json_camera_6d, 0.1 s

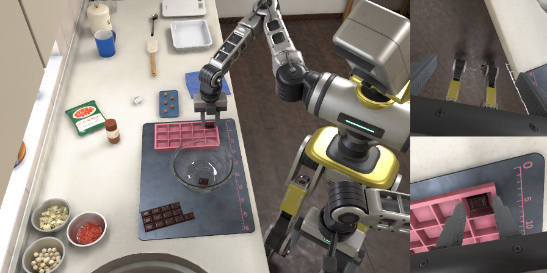R 18 -51 1377, 0 68 73, 100 -6 5, 37. L 249 258 829, 0 68 73, -83 -41 38, 110. Base. Camera 1011, 0 -68 -73
{"right": {"position": [0.018, -0.051, 1.377], "rotation": [-0.076, -0.727, 0.682, 0.997, -0.057, 0.050], "gripper": 0.037}, "left": {"position": [0.249, 0.258, 0.829], "rotation": [-0.562, 0.606, -0.563, -0.827, -0.413, 0.381], "gripper": 0.110}, "base": [0.000, 0.000, 0.000]}

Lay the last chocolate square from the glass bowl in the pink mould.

{"right": {"position": [0.018, -0.052, 1.376], "rotation": [-0.075, -0.727, 0.682, 0.997, -0.057, 0.049], "gripper": 0.044}, "left": {"position": [0.249, 0.258, 0.829], "rotation": [-0.562, 0.606, -0.563, -0.827, -0.413, 0.381], "gripper": 0.110}, "base": [0.000, 0.000, 0.000]}
